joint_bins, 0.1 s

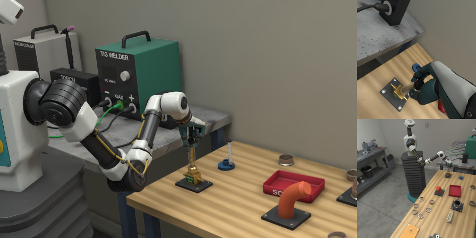R joints 25 13 97 6 -85 9, 549 -319 156, 0 0 -100, 99 -17 0, 17, tips 16 30 124, 24 62 125, 6 63 125, -10 40 58, -21 40 53. Torso joints 453. Base. Camera -1141 -977 916, 87 36 -34, 35 -93 -8

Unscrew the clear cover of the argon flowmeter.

133 139 121 164 125 92 7 128 128 128 128 128 128 128 128 128 128 129 127 128 128 128 128 128 128 128
